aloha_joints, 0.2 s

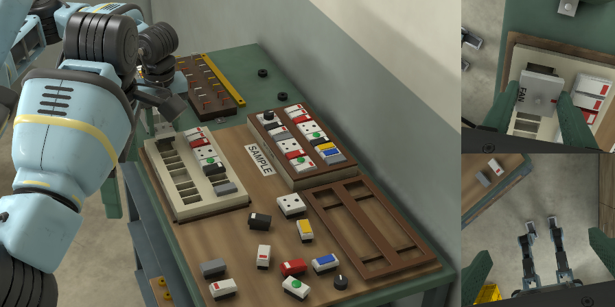R joints 143 18 -71 89 -64 115 -99, 428 -62 359, 0 0 -100, 0 -100 0, 110. L joints 114 87 -83 119 -88 93 146, 388 446 90, 0 0 -100, 91 41 0, 44. Torso joints 389. Base. Camera 628 -751 934, -6 79 -60, 100 6 -2
[1.995, 1.523, -1.440, 2.082, -1.541, 1.630, 2.548, 0.40, 2.502, 0.316, -1.246, 1.559, -1.119, 1.999, -1.727, 1.00, 0.389, 0.000, 0.000, 0.000]

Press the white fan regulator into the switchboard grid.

[1.983, 1.524, -1.447, 2.082, -1.551, 1.614, 2.547, 0.31, 2.502, 0.316, -1.246, 1.559, -1.119, 1.999, -1.727, 1.00, 0.389, 0.000, 0.000, 0.000]
